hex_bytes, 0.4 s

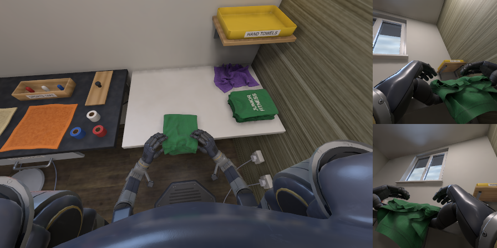R 34 643 276, -85 15 51, -3 -97 24, 54, tips 15 13 124, 21 81 125, 4 82 125, -12 82 122, -27 85 109. L -106 643 262, 72 15 68, 2 97 -24, 56, tips 15 -11 125, 21 -81 126, 4 -82 126, -12 -81 122, -27 -85 110. Base. Head -6 60. Camera 1465, 0 87 50, 100 0 0

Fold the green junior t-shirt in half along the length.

84C8467C080080080077A8007D58017FF80E8008007F980180080F80080081380184C7C07C98008008007C18007CA7F88008187FB8018187F98018367FA801840801800800800800800
